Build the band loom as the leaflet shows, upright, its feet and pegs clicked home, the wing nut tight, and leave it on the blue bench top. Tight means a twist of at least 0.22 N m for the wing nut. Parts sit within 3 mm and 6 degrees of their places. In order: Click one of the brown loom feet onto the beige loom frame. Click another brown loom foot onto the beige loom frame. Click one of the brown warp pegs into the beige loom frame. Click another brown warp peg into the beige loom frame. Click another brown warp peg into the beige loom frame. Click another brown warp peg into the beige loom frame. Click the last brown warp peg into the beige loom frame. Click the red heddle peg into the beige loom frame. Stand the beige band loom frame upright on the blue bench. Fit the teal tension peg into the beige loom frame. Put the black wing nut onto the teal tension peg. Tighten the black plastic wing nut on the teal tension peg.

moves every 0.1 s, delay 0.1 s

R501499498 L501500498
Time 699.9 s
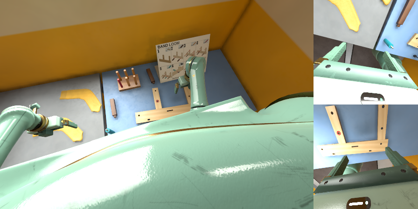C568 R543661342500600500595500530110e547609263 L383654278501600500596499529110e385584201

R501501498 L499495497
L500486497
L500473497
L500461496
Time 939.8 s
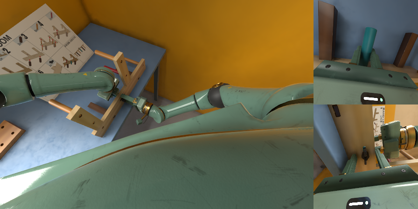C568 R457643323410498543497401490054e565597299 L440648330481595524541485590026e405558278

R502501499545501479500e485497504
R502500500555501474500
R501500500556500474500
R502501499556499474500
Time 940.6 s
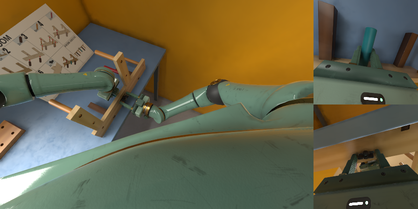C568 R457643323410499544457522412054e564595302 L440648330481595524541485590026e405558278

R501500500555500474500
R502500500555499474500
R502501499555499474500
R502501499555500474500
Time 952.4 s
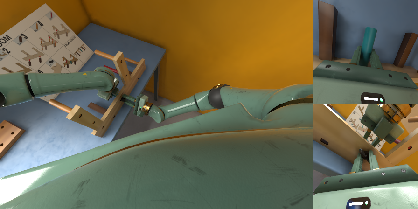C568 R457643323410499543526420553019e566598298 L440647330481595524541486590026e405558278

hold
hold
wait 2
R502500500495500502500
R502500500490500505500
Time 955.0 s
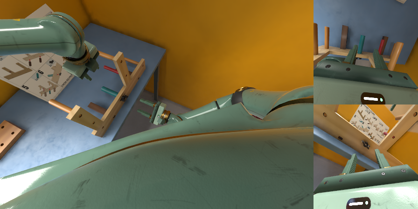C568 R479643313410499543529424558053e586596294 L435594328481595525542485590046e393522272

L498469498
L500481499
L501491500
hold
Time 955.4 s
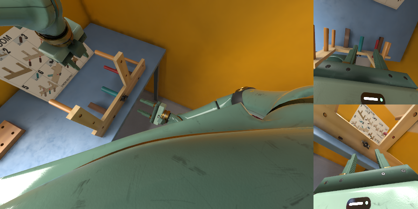C568 R479643313410498543529424558053e586596294 L433583327481595524542485590046e392516270

hold
hold
hold
hold
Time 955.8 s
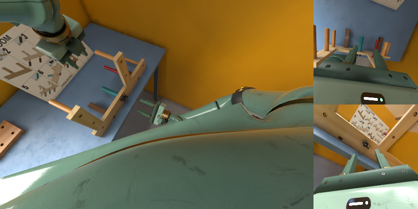C568 R479643313410499543529424558053e586596294 L433582327481595524541486590046e392516270

R501502500
hold
hold
hold
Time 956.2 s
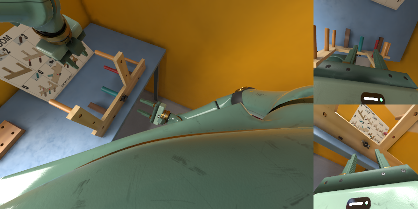C568 R479643313410498543529424558053e586596294 L433582327481595524541486590046e392516270

done
